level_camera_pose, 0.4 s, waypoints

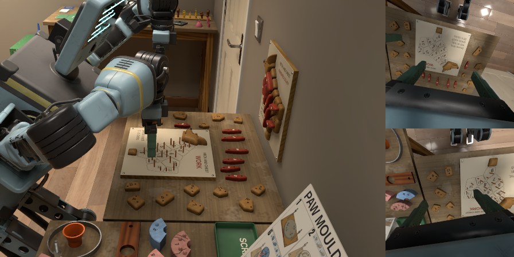R -85 534 917, 0 100 1, -17 -1 99, 110. L -75 415 1165, 0 100 0, -4 0 100, 110. Camera 695, 3 47 88, 100 -6 0
R479634479500600501483499599110 L481604541500600500496500600110

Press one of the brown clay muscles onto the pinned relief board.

R478639475500600501506499600067 L491611548502600500497500600061
